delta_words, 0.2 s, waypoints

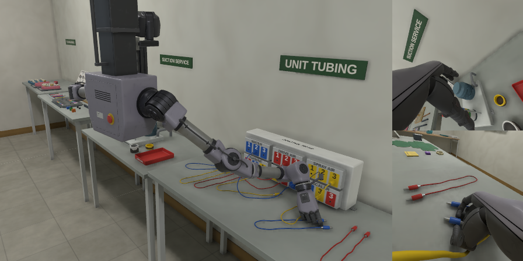R 510 733 1059, 41 91 -2, -23 8 -97, 8, tips 16 30 108, 22 63 109, 5 44 74, -11 40 67, -27 37 59. L -342 431 1938, -18 94 30, -59 14 -79, 96, tips 15 12 123, 26 -105 124, 5 -106 125, -16 -106 122, -40 -102 103. Base. Camera 730, 0 31 95, 100 -1 0

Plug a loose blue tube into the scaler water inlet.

R down 1 close 1t500501500i500498500m500500500r500500500l500500500 B500500500
